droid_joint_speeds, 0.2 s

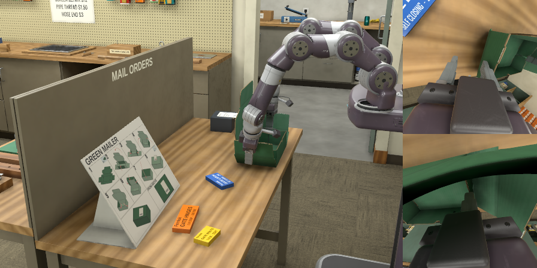R joints -5 50 25 80 16 25 -10, 489 -123 74, 0 12 -99, 1 -99 -12, 0. L joints 22 48 29 80 52 38 -65, 483 241 89, 14 -46 -87, 2 -88 47, 56. Torso joints 792. Base. Camera 93 1822 752, 33 -88 -34, -94 -35 -1

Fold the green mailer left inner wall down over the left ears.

[0.00, 0.00, 0.00, -0.01, -0.01, 0.01, 0.01, 1.00, -0.35, -0.26, 0.06, 0.22, 0.12, -0.24, 0.18, 0.40, -0.001, 0.000, 0.000, 0.00]
